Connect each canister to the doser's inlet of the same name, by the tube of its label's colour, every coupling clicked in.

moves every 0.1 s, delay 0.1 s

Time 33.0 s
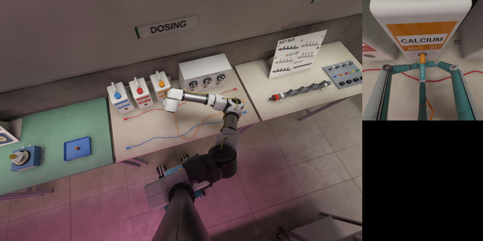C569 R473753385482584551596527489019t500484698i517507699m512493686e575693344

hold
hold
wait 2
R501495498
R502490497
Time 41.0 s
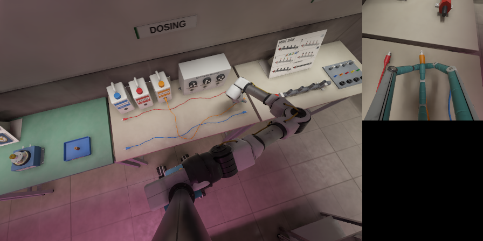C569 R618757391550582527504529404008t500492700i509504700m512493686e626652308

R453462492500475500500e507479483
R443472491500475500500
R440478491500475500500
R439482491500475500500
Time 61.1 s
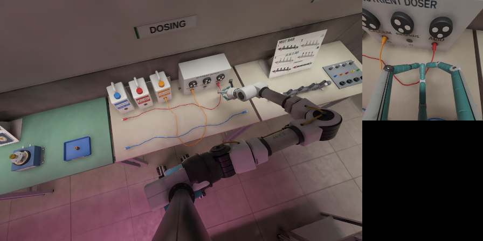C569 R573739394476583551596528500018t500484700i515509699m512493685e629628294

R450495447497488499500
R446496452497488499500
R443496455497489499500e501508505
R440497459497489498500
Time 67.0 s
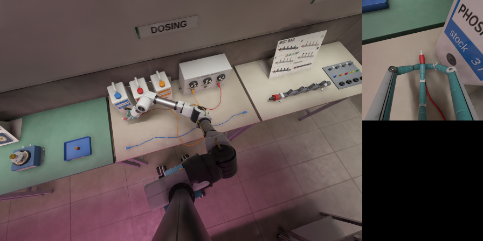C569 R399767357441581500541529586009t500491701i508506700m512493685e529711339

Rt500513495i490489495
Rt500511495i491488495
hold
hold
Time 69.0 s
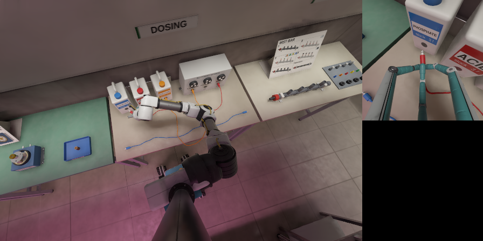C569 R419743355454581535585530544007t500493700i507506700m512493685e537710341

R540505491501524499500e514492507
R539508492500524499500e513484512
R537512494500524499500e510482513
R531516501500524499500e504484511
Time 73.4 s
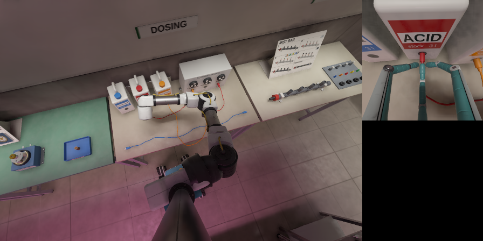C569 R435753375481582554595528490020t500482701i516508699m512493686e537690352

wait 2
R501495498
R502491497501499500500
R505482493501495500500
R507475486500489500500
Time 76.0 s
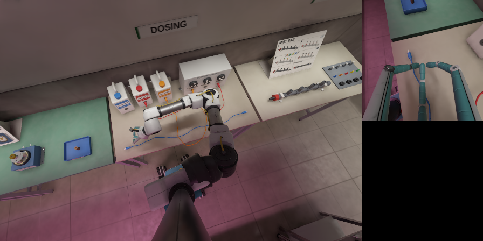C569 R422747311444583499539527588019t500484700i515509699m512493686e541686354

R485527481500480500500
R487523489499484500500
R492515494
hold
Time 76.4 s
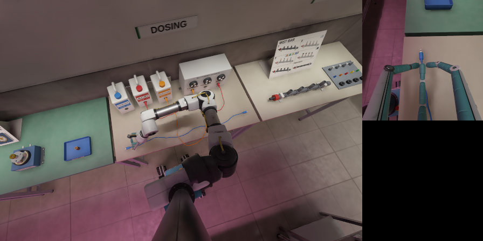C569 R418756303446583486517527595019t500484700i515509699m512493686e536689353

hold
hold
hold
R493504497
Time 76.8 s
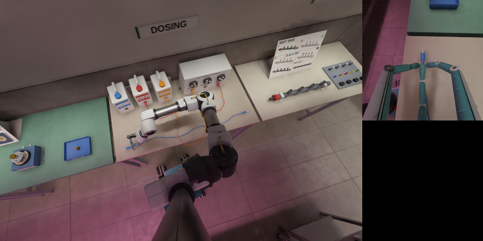C569 R417758303446583483513528595019t500484700i515509699m512493686e536690352

R488510495501499500500
R484517494
R484521494
R489520496e489508495
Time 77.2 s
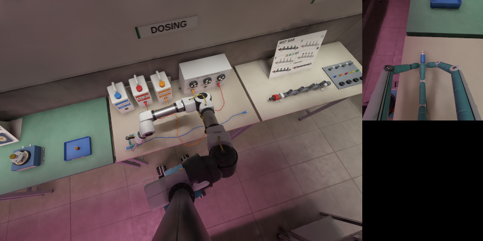C569 R413761302447583483512528595019t500484700i515509699m512493686e533691351

R493516496500500500500
R497510498
hold
hold
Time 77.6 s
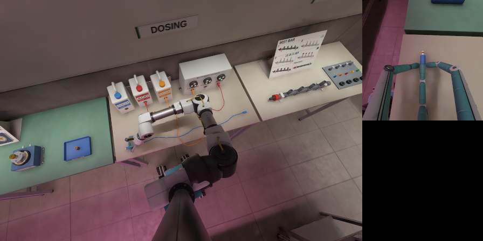C569 R411767301447583483512528595019t500484700i515509699m512493686e530694350

hold
Rt500507500i494497501
Ri492496499
Rt500507500i491495499
Rt500507499i490494497
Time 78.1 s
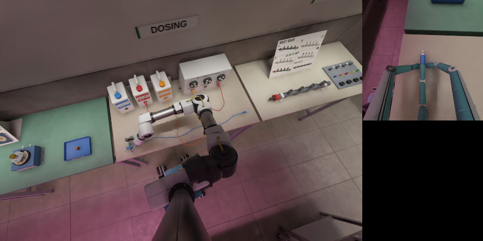C569 R411767301447583483512528595012t500489700i511507700m512493686e530694350

Rt500509499i490494497
Rt500510498i490492496
Rt500511497i490491495
Rt500512495i490489495
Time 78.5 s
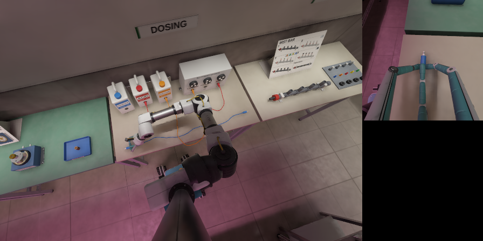C569 R411766301447583483512528595008t500492701i508507700m512493686e530694350

Ri491487495
Ri492486494
Ri493484494
hold
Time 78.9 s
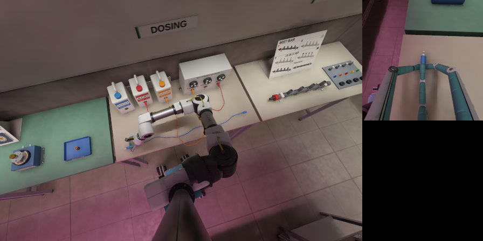C569 R411766301447583483512528595008t500493700i508506699m512493686e530694350

hold
hold
R500496499
R500491499500501499500
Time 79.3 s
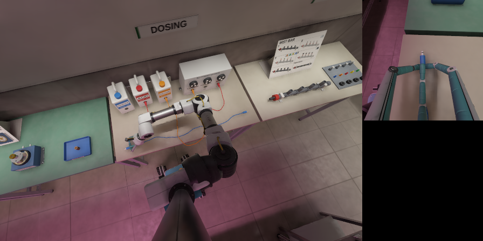C569 R411766301447583483512528595008t500492700i509505699m512493686e530694350

R499481498500506499500
R499472498500512500500
R500465497501518500500
R500462499501522500500
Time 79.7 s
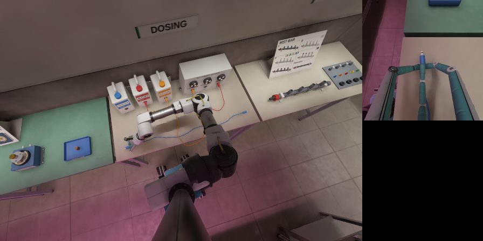C569 R411762301446583486518528594008t500493700i509505699m512493686e529692350

R500463504500523500500
R499466511500524500500
R499472520500524500500
R499478525501524500500
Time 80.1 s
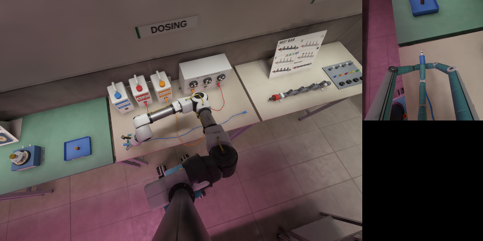C569 R411750303444583499541528587008t500493700i510505699m512493686e527690351

R498484530501524500500
R498488532500524500500
R498491534500524500500
R498494534500525500500
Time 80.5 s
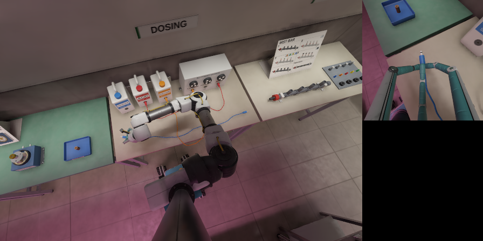C569 R411744314446583515563528573008t500493700i510505699m512493686e524689351

R498498534501525500500
R498502534501524500500
R497505534501524500500
R497508534500524500500
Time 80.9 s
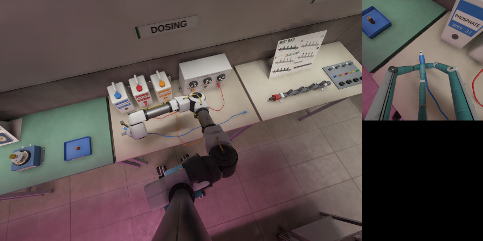C569 R411743327452583529581528552009t500493700i510505699m512493686e522689350

R497511533500524500500
R496514532500524500500
R493515531501524500500
R490516530501524499500
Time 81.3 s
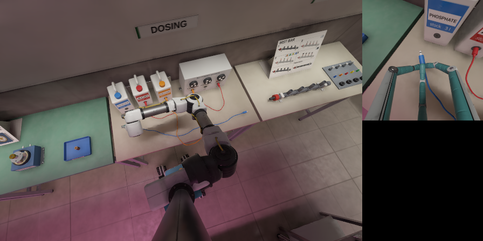C569 R411747339462583540592528528009t500493700i510505699m512493686e518691348

R488513524501520500500e477498493
R490510519501516500500e480490497
R493505511501510500500e487489500
Re494493501
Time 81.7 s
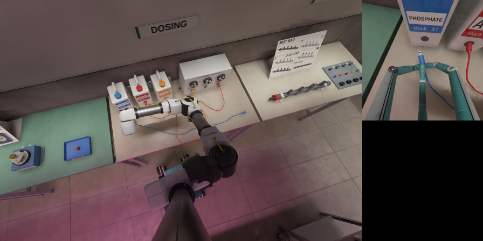C569 R408752349473583549596528506009t500493700i511504699m512493686e511692346

hold
R500499499
hold
hold
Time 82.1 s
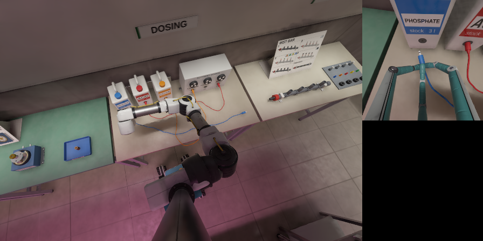C569 R408752350475583550596528501009t500493700i511504699m512493686e509690346

R496500502499505500500e492493500
R492500506498511500500e482487498
R487501511498517499500e472486494
R485501513497519499500e468486491
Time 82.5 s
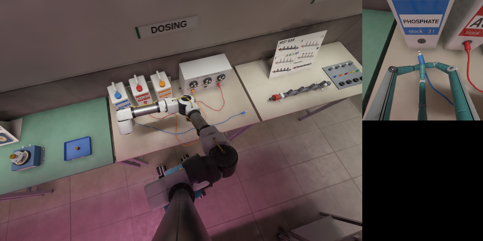C569 R407753351478583551596528497009t500493700i511504699m512493686e507688346

R486501513498517499500e471487491
R489500512498513499500e478487493
R491500512
R493499513500502500500
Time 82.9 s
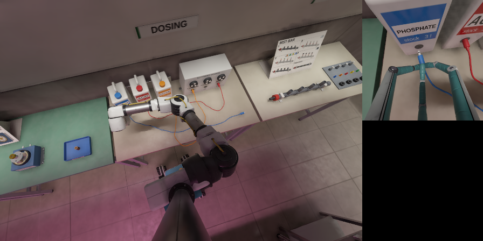C569 R404753356489585552594526477009t500493700i511504699m512493686e498684343

R493499514500495500500
R494498517500488500500
R494498521501484501500
R494497528501483501500t500496501i490495498
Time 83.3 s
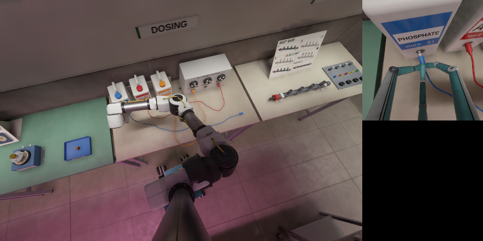C569 R402754360488586550595525479008t500496699i512507699m512494686e497682344

R493497533501488501500t500491503
R493497531t500488504
R494497524t500485504i489493497
R496498515t500485504i490495497
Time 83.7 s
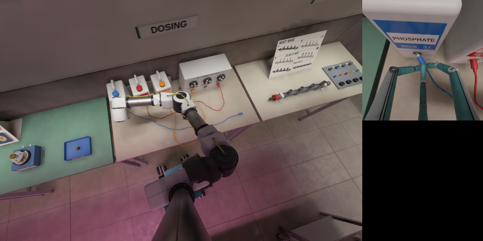C569 R399754367481586547597525494008t500497698i512508701m512495685e501681347

R496499500i489495497
R496498488
R498499482
R500499482t500497502
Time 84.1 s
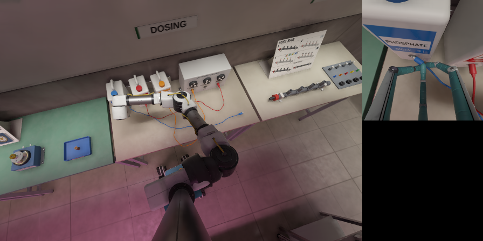C569 R399753369480586548597526494009t500496698i513507702m512494685e501681347

R501499488501500500500
Rt500510498
Rt500511497m500501501
R501499498t500507498
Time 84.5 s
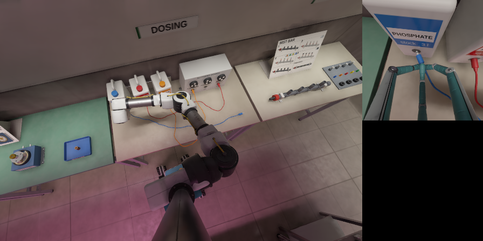C569 R400753364480585548596526495006t500492700i505505700m511493685e502681346

Rt500504498m501502501
Rt500500499m501501501
Rt500498500i497497499m500500501
Ri496497499m500499501
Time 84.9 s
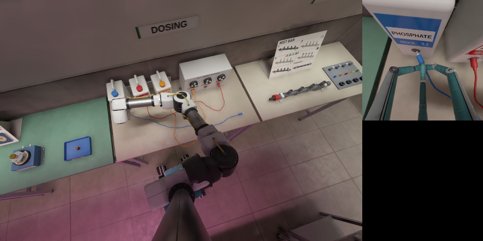C569 R400753364480585549596526495005t500495699i505506700m512494686e502681346

Ri494497498m499499500
Rt500499500
Rm499500499
Rm500501499
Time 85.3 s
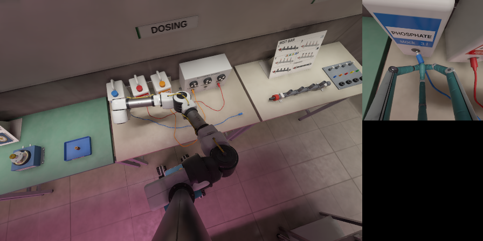C569 R400753364480585548596526495005t500493700i505505700m512492686e502681346

Rt500501500
R498499497501503500500t500502500m501502500
R496499495501506500500t500503500m501503501
R493500493502511500500m501502502
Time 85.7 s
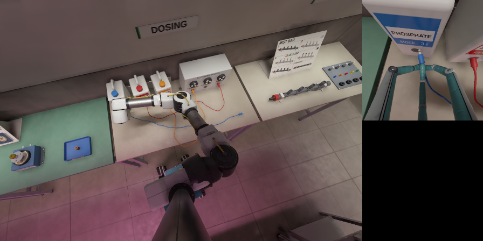C569 R400753364480585549596526494004t500493700i502505699m512493685e502681346

R491500492502514500500m500501503
R490501491502517500500m499499503
R490501491502518500500t500501499i496497499m497498502
R489501491503518500500t500500498i495497498m495497501e467496479
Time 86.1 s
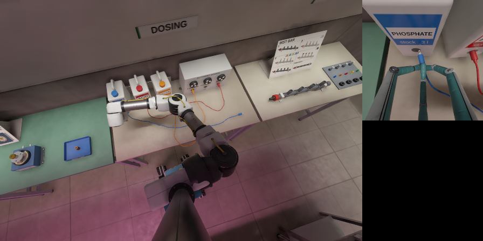C569 R398754362487584552595526481005t500494700i502505699m514494686e495681342

R489500492503517499500i494497498m493498500e466490479
R489500493503517499500m492499500e466490477
R489500494503517500500e467493475
R490501495502515500500e472495476
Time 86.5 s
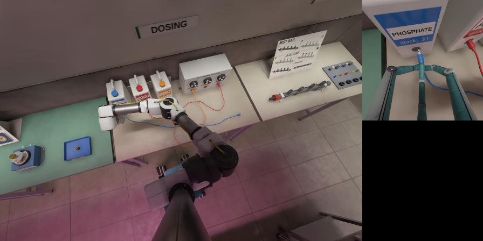C569 R396754360499583556589527463004t500492699i501504699m511491685e484679335

R492500496502512500500e477494480
Re486495488
R498499498501504500500
hold
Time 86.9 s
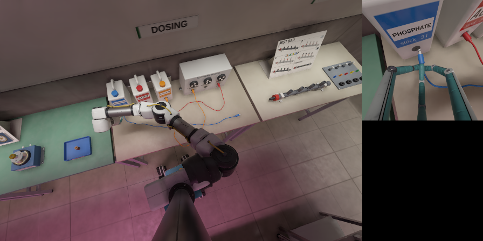C569 R394754360507582557583527451004t500492699i500504699m510491684e476677329

hold
hold
R501499500498497500500
R502499501495493499500
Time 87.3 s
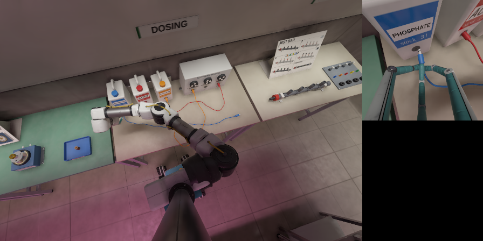C569 R394754360508581558582528450004t500492699i500504699m510491684e475677328

R503499503492489498500
R503499504490487497500
R502498504490487497500
R502498503492490497500
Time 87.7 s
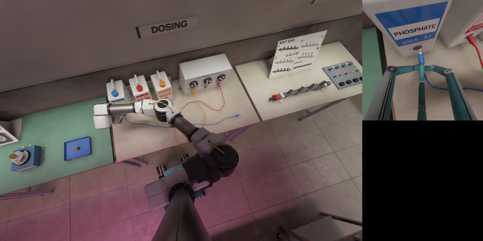C569 R394755360504586551588521458004t500492699i500504699m510491684e479677332

R501499502495493498500
hold
R501499499499499500500
hold
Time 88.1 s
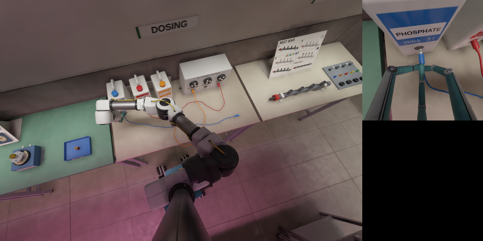C569 R394755361502589546592517464004t500492699i500504699m510491684e481677334

hold
R500499499
hold
R499500499500499500500
R498501499500498500500
R498501500500497500500
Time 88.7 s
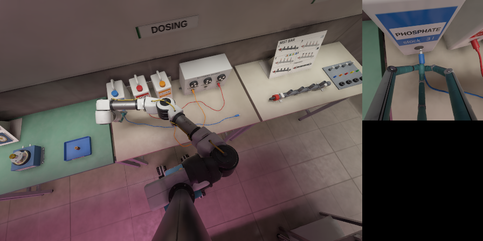C569 R394755361502589546592517464004t500492699i500504699m510491684e482677334

R498501502500497500500
R498500504
R498499505
R498499506
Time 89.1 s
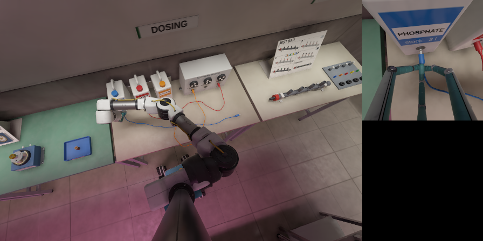C569 R393755362500589546593517466004t500492699i500504699m510491684e482677334

R498498505
R498499504
hold
R499499503t500502502m504502502
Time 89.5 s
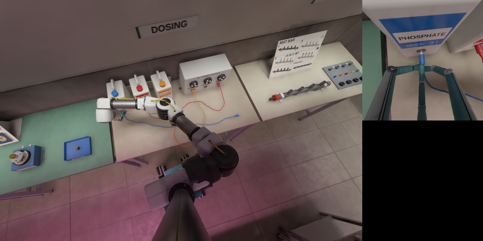C569 R393755363500589545593517467004t500492699i499505699m510492684e481676334

Rt500504502m508502501
Rm509504501
Rt500504499i496496498
Rt500501499i494496498m506502500
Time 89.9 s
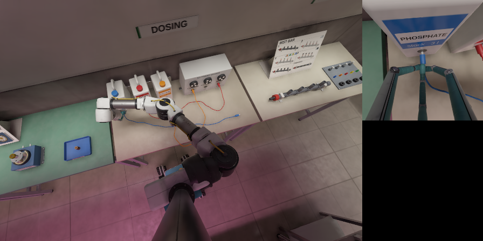C569 R392755364500589545593517467003t500495701i500506699m511494686e481676334

Rt500499499
Rt500498499
R502499503501499501500
R503498503503496503500t500499499
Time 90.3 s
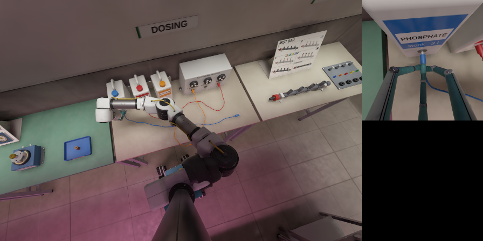C569 R392755364500589546593517467004t500494700i499507700m512495687e481676334

R504497504504493505500m504500499
R505496506505491506500i495495497m504500499
R504496508505492505500t500501501i494495497
R501497510503495504500i493496497
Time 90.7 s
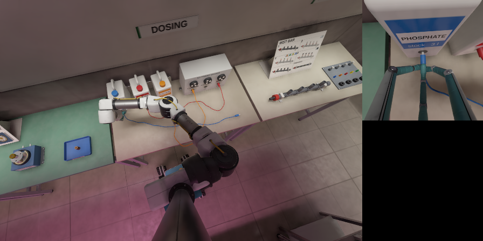C569 R392754364493587549594522474005t500493699i498506700m512496687e486677338

R499497510t500503501
R498498511i494496498m503499499
R499499510t500503499m504497498
Rt500501498i494494498m505496498
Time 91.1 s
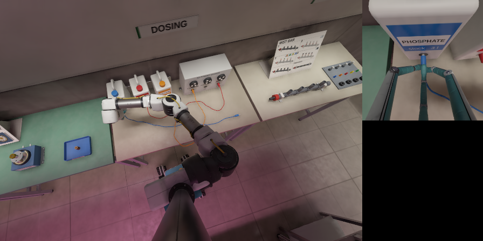C569 R392754366488586550594526479004t500495701i496508700m511498688e489677341

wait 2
R500499509
hold
R500499510
R500499515
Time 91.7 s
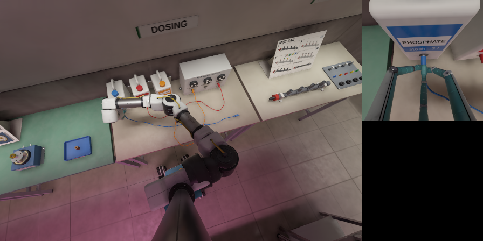C569 R392754367488586550594526479004t500494699i496508700m510498687e488677341

R500499519
R500499519
Rt500499501
Rt500496502i494494497
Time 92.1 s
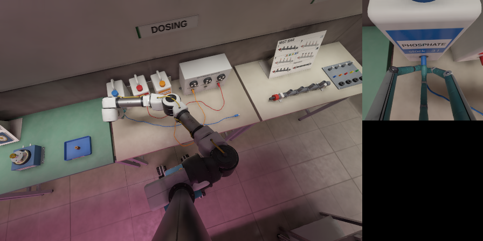C569 R391754368487586549594526479003t500496698i495509700m510499687e488677341

Rt500494503i493494497
Rt500491503i492494497
Rt500489504i492495497m504497499
R502500510t500486504i491495497
R503499505
R505499500
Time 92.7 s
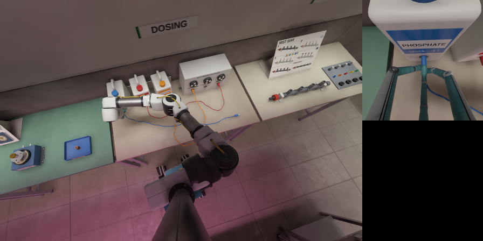C569 R391754368487586549594526479004t500495699i495509701m510499688e489677342

R505498496t500498501
R504498495
hold
Rt500500499
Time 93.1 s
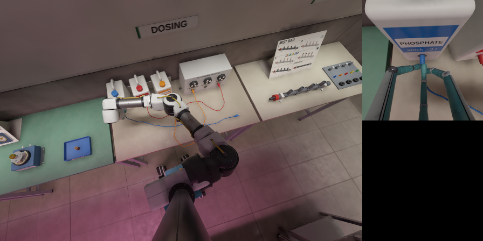C569 R393754366487586550594526479009t500491701i493507700m513497687e490677341

hold
Rt500500499
Rt500500501
Rt500493500i510494500m498497499
Rt500496498
Rt500496498i510495499
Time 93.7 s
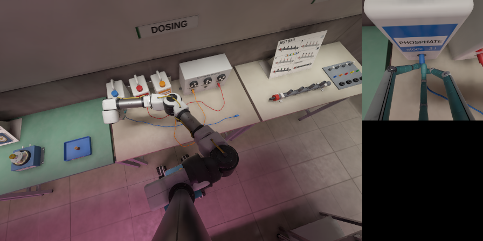C569 R393754365488586550594526479011t500487701i492506700m513496686e490677340

Rt500498499i508498499m500499500
Rt500499501i508499499
Rt500501501i508500500
Ri509501501
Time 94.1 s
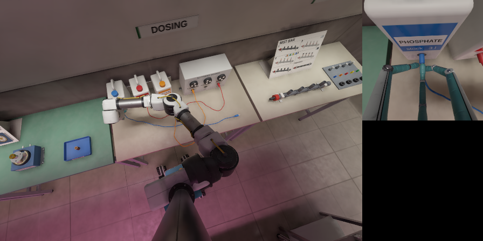C569 R393754365488586550594526479011t500482699i501505698m512493686e490677340

Ri509502501
Ri509503501
hold
hold
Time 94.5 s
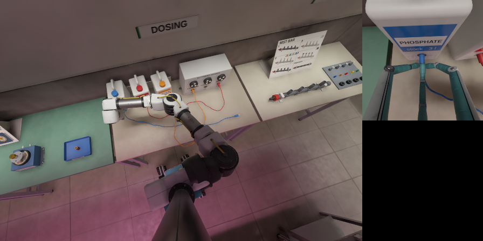C569 R393753366488585550594526479016t500484700i512507699m512493686e490677341

hold
R501495498
R503490497
R505479491500502500500
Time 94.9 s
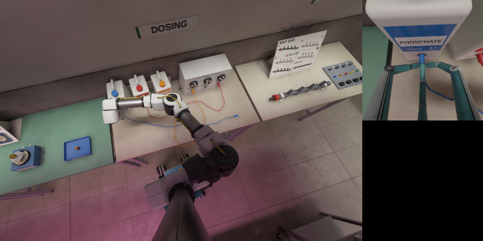C569 R393753365488586550594526479019t500484700i515509700m512493686e490677341

R510471484500505500500
R522466479500508499500
R537467479500511499500
R552474486499513499500
